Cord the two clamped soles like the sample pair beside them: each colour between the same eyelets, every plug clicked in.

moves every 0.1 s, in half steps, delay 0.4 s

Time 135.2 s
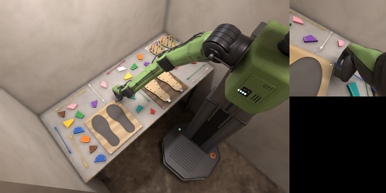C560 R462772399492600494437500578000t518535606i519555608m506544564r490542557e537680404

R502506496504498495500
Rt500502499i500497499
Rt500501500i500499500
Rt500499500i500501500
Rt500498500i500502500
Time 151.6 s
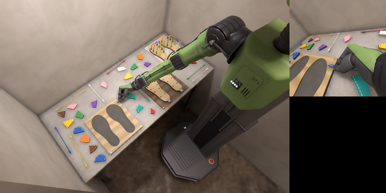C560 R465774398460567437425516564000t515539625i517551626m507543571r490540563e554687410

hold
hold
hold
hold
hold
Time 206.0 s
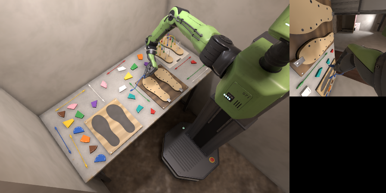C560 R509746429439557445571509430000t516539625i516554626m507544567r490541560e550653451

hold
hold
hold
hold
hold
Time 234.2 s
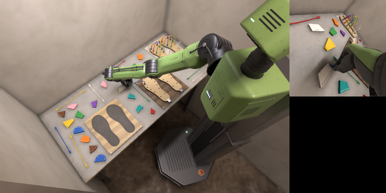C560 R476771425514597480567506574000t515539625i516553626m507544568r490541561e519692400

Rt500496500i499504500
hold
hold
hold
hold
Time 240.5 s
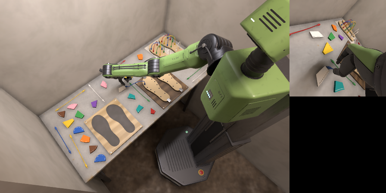C560 R474764425511598483563506577009t515530624i515564626m507544574r490540566e524695402

hold
hold
R499506502499502497500t500501500i500499500
R498512504498506495500
R501514503496508494500
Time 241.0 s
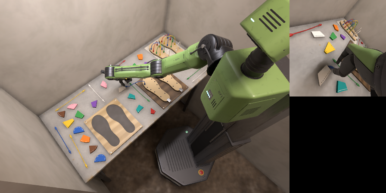C560 R474765425508599485562507578009t515530624i515564626m507544574r490540566e526697403

R502512501496506494500
R503508499497504497500
R503504499499502497500
hold
hold
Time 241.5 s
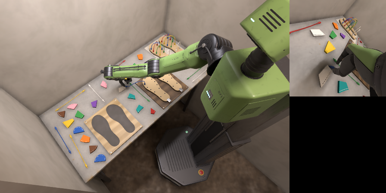C560 R474768425511598482566506575008t515531624i515563626m507544574r490540566e521693401

hold
R505506498502500501500i500499500
R508510497503500503500
R509512495503500503500
R506514496
R503512497
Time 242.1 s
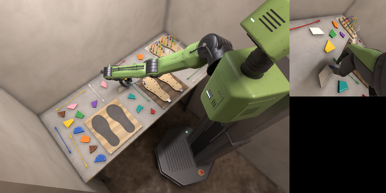C560 R475768425512598482567506574008t515531624i515563626m507544574r490540566e520693401

R501508498
R499504497501500503500
R501502498
R502502501500500500500
hold
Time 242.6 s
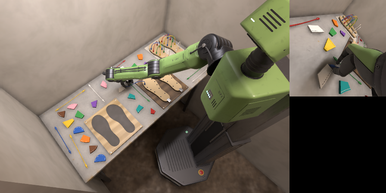C560 R476772424510598483567506574007t515531624i515562626m507544574r490540566e522695400

hold
Rt500503500i501495500
Rt500504500i501494500
R501498498i501494500
Rt500504500i501494500
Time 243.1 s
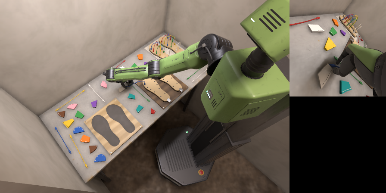C560 R476772424510598483567506574007t515531624i515562626m507544574r490540566e522695400

Rt500503500i501494500
Rt500504500
Rt499504500i500495499
R500500500t500503500i500499499
Rt500505499i501493498m500499499r500500499
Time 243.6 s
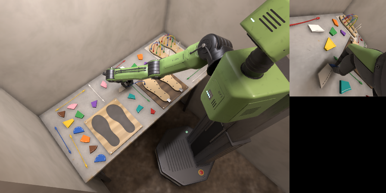C560 R476772424510598483567506574000t515535624i517555626m507544574r490540566e522695400

Rt500506498i501492497m500500497r500500497
hold
Rm500500497r500500497
Rm500500497r500500497
R500498500m500500497
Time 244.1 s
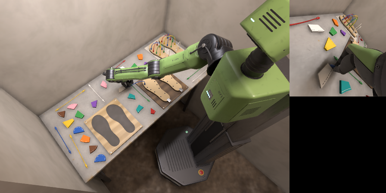C560 R476772424510598483567506574000t515536625i517552626m507544574r490540566e522695400

R499492502498494499500m500500497r500501498
R498482504496488498500
R498472504496476498500
R500466504494468499500
R502466505494462499500
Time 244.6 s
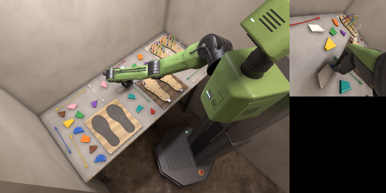C560 R476772424510598483566506575000t515537625i516552626m507544569r490540561e523695401

R502470505495462502500
R505478504497462503500
R505484504497462503500
R503488503497462503500
R503490503498462504500
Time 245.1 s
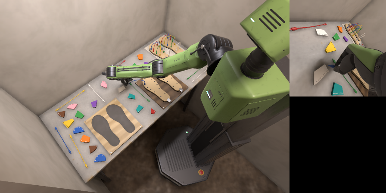C560 R476764426515597482544510589000t515537625i516552626m507544568r490541560e531699406

R504492502498462504500
R502494501498462504500
R502496501500462504500
R502498501500462504500
R503498499500462504500
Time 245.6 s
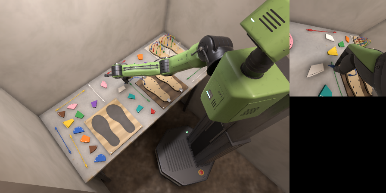C560 R478760427518597486511513599000t515537624i516553626m507544568r490541560e542702411

R502498496502462505500
R502500496502462505500
R502500496503462503500
R503500495503462503500
R501502494503462503500
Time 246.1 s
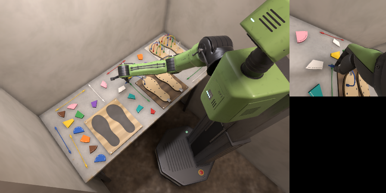C560 R478759427519598493475512596000t515537624i516553626m507544568r490541560e551703416

R502502492505462504500
R502502492505462504500
R502502490505462504500
R502502490505462504500
R503502488506462505500
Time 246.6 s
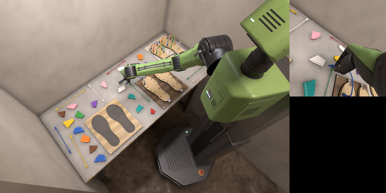C560 R479759427516599502443508582000t515537625i516553626m507544568r490541560e559703420

R503502488506462505500t500506498i501491497r500500499
R506502487506462505500m500500499
R506502487506462505500
R507502485506462505500
R507502485506464505500
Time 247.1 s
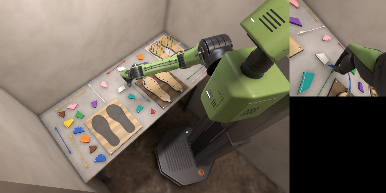C560 R479760425510599512418502557000t515537624i516552626m507544568r490541560e567701424

R509502485507464508500
R509502485507462508500
R512504484508462506500
R515504483508464506500
R515502483507464508500
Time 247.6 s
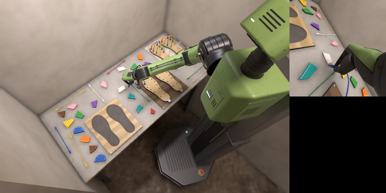C560 R480760422499598520403494525000t515536624i517552626m507544567r490541559e575698429

R515502483509464509500
R518502484509464509500
R520502485509464509500
R522502486509464509500
R522502486508466510500
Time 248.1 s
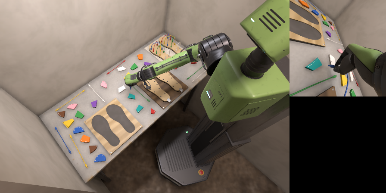C560 R483760417485596525401487490000t515536624i517552626m507544567r490541559e581695432

R515500491506478507500
hold
hold
hold
hold
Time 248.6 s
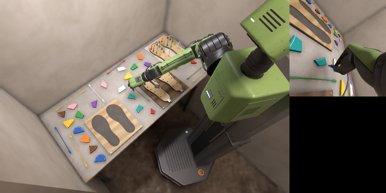C560 R487761414469591526411481458000t515536624i517552626m507544567r490541559e587691436

hold
R503500499
hold
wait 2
R511502496505486504500
R522502490508470510500
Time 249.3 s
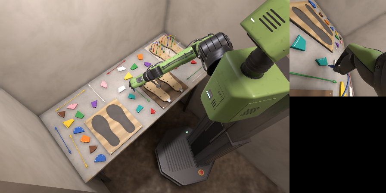C560 R488761414468591526412481457000t515536624i517552626m507544567r490541559e587691436

R529502489510464511500
R534500489509464513500
R535500492509464513500
R536500494511466514500
R537502497511466514500
R540500499510466516500
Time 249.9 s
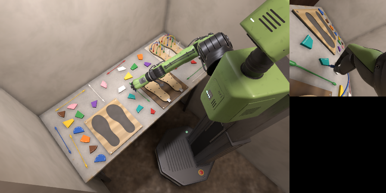C560 R492761412457587523423479439000t515536624i517552626m507544567r490541559e591687438

R545500503510466516500
R547500508510468516500
R548498511510468516500
R551498515512468517500
R553498520514468517500
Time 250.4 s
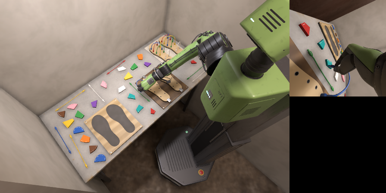C560 R501761410439578515450477416000t515536624i517552626m507544567r490541559e595681442

R554496527514468517500
R557496535514470517500
R557496539516470518500
R559494545516472518500
R555494548516476518500
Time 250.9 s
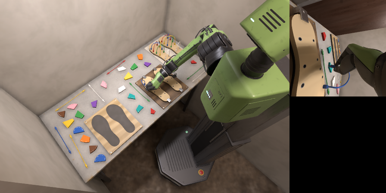C560 R514760414425566503480482404000t515536624i517552626m507544567r490541559e597673446

R541506539514488513500
R524516524509502509500t500507498
R509520509505510504500
R503518499502510501500
R501512498501508498500
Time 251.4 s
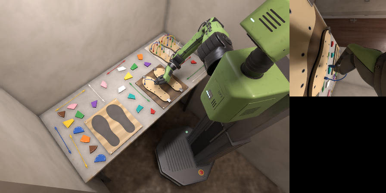C560 R529758425416553491507495400000t515536624i517552626m507544567r490541559e598667449

R498506499
R498502499500502500500
hold
hold
R500500500
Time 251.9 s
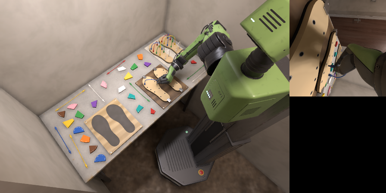C560 R531762427414552498501498400000t515536624i517552626m507544567r490541559e602671446

hold
R500500500494502499500
R501500498489506499500
R503502499487506499500
R503502499487506499500
R500500500490504498500
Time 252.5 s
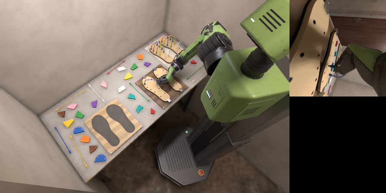C560 R531763427414552499500498400000t515536624i517552626m507544567r490541559e602672446

R500500500494502499500
R500500500
hold
hold
R499504497492506503500
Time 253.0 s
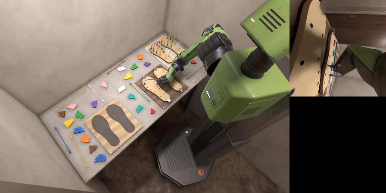C560 R531763427415553498495488401000t515536624i517552626m507544567r490541559e602674444

R498508499486510507500
R498508499490508507500
R500506500t500506499i501493498
R500504500500502500500
R500506500500502500500m500500501r500500501
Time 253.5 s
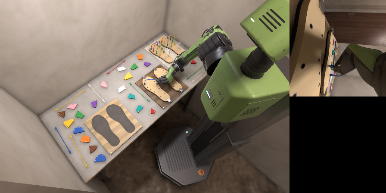C560 R531764427414550498492482402000t515536624i517552626m507544567r490541559e603677441

R500504500500502500500
Rt501507497i501491497
Rt502509497i502490497m500500499r500501499
hold
R500502500502500496500
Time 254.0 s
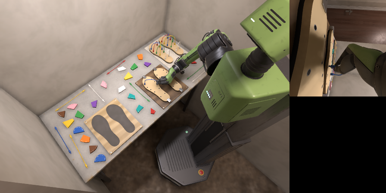C560 R530765427413549499490480403000t514536625i517552626m507544567r490541560e603679440

R499500502500500485500
R497498503500500471500
R496496505500500462500
R497496503501502461500
R497496501500504462500
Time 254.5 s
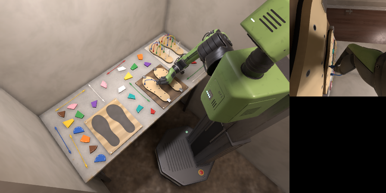C560 R530765426415552499489481403000t515536625i517551626m507544566r490542559e603678441

R497496501498508462500
R496496500498512462500
R496498500499514464500
R495498502497516468500r500499500
R497498503495520469500
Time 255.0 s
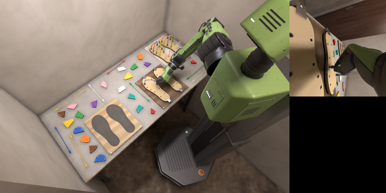C560 R530764426437577500481485403000t514537625i517551626m507544566r490542559e597666450

R497498501495522469500
R497498501494524471500
R497500503494526475500
R497500503493528477500
R497500501493530477500
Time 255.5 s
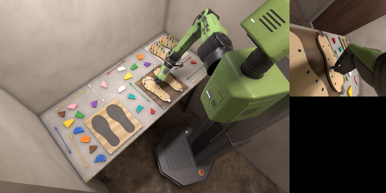C560 R529764426462592505462489408000t514537625i517551626m507544566r490541559e588658455

R498500504492530479500
R499502502495520487500
R501502503498510495500
hold
hold
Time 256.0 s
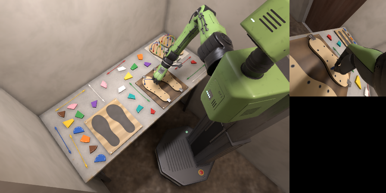C560 R529764427484599505438494421000t514537624i517551626m507544566r490541559e584655457

hold
R507504503
R509504504
Rt502508498
hold
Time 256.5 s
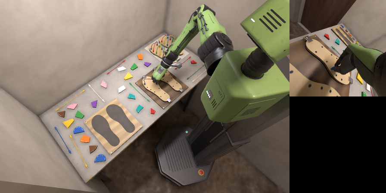C560 R528764427486599505435494424000t514537624i517551626m507544566r490541559e584655457

hold
R507506508
R509508509501502498500
hold
R506504505500502500500
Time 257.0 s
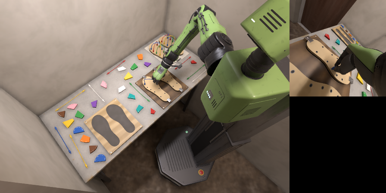C560 R529764427486599505435494424000t513537624i517551626m507544566r490541559e584656457

hold
hold
hold
R503506503501504498500
R503508503501508498500
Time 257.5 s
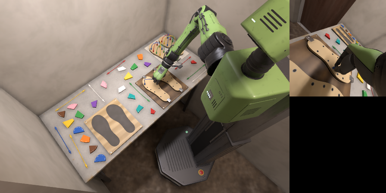C560 R530765427486599505434494425000t512537624i517551626m507544566r490541559e585656457

hold
hold
hold
R500502504501498498500
R497498501501496498500m500500501
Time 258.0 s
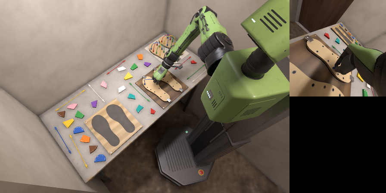C560 R530765427486599505432494427000t511537624i517551626m507544566r490541559e586657456

Rt505505499i500495498m500500502r500500502
Rt504500500i499503500m500500505r500499505
R501500503t504496500i498509500m499500506r500499506
Ri498510500m499500506r500499506
Rt502496500i498509499
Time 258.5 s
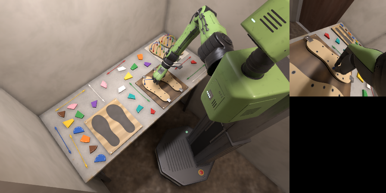C560 R529765427486599505433495426000t511537624i517551625m507544567r490541559e585656457

Rt500498500i499504500r500500503
Ri500501500
hold
R499498502500498500500i500499500r499500500
R498498504500496500500t500504500i500497500r500500499
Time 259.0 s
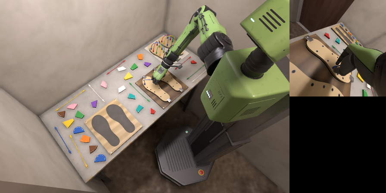C560 R529765427487599505433495426005t515533624i515561625m506544575r490540567e585656457

R498498504i500496500
Rt500504500i500496500r500500499
Rt500504500i500496500
Rt500504500i501495500
Rt500504500i501495500
Rt500504500i500500499
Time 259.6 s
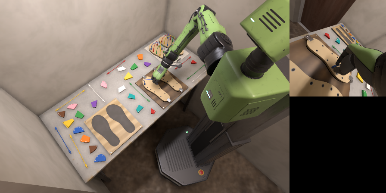C560 R529765428486599505435495424000t515536624i516558625m506544575r490540567e584655457

Rt500503499i500495499
Rt501508497i502490497m500500498r500501498
Ri502489497m501500497r500500497
hold
Rm500500497r500500497
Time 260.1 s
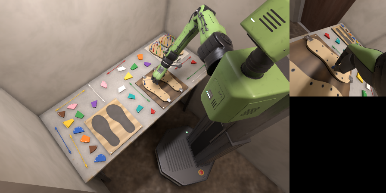C560 R529765428486599505435495424000t515540625i516557626m506544575r490540566e584655457

Rm500500497r500500497
Rm500500497
R502504501500502500500m500500497r500501498
R504506500500506500500
Rr500501498
hold
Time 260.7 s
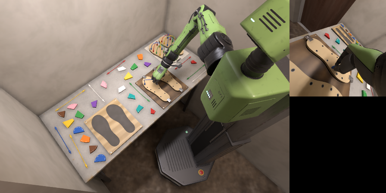C560 R529765428486599505435495424000t515539624i517555626m506544570r490540562e584655457

hold
hold
R504506506500502500500
R506508507500504500500
R505508509
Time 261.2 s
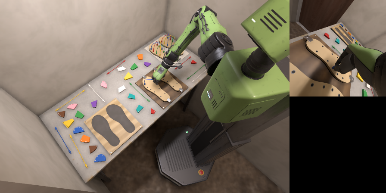C560 R529765427486599505433495426000t515539624i516555626m506544567r490541559e585656457

hold
R505506509501502498500
Rt502509498i502488496m500500498r500501499
Rt502510497i502486495r500501498
hold
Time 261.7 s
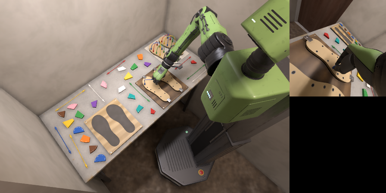C560 R529765427486599505432494427000t514540624i516556626m506544567r490541559e586657456

Rt502507498i502490497m500501499
R506506507
R507508508m500500501r500499501
hold
R505506509501502498500
R503506508
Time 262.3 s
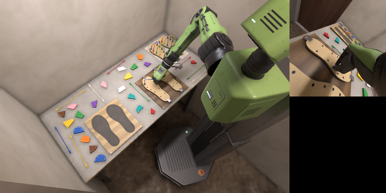C560 R529766428486599505432494427000t514540624i516556626m506544565r490542557e586657456

hold
hold
R504506506502504501500
R504510506502506501500
hold
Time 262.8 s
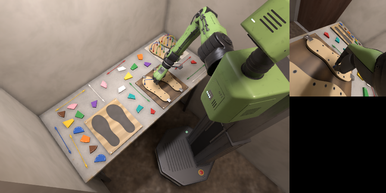C560 R530766428486599505431494428000t514540624i517557627m506544566r490542558e587658456

R504506506501504498500
hold
hold
hold
R505506509
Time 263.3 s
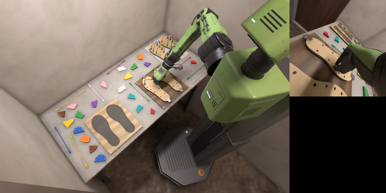C560 R530767428486599506429494429000t514540624i517557627m506544566r490542558e588659455

R504506511501502498500
R499496506500500496500
R493488501499496493500r500500501
R493488501498496495500t501503499i500493497m500500502r500500503
Rt500496500i499501499m500499505r500499505
R499496497t500493500i498507499m500500506r500499506
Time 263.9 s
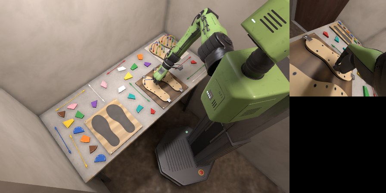C560 R530767428487599505428494430000t514540624i517557627m506544566r490542558e587658456

Rt500492500i499508500m500500505r500499505
hold
Rt500497500m500500502
Ri500501500
hold
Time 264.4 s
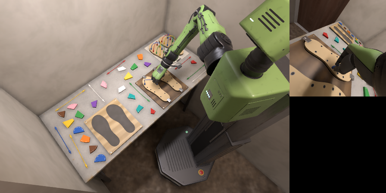C560 R529765428489599504430495429001t515535624i516558625m506544572r490540564e584656457

hold
hold
hold
hold
hold
